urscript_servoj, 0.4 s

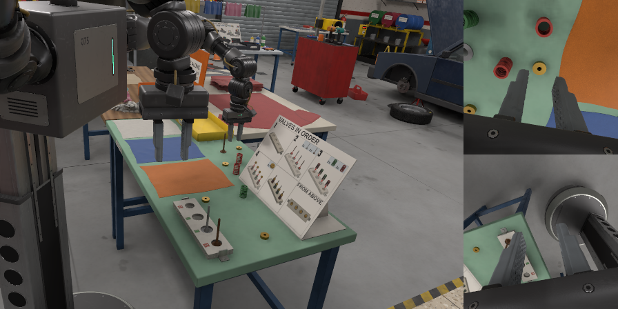R joints 140 41 -125 127 -68 29 -129, 418 -290 412, 0 0 -100, -87 -50 0, 36. L joints 93 66 -117 98 -66 -2 65, 442 511 142, 0 0 -100, -82 -57 0, 28. Torso joints 843. Base. Camera 593 -883 697, -10 91 -41, 98 16 11
servoj([2.4435, 0.7075, -2.1894, 2.2252, -1.1843, 0.5006, -2.2538]) # right
rq_move(172) # right
servoj([1.6301, 1.1587, -2.0485, 1.7046, -1.1500, -0.0313, 1.1389]) # left
rq_move(190) # left
set_torso([0.843])
set_base([0.000, 0.000, 0.0000])

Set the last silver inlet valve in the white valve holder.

servoj([1.5850, 1.0544, -2.0549, 1.2894, -1.1223, 0.1270, 0.9089]) # left
set_base([0.000, 0.000, 0.0005])
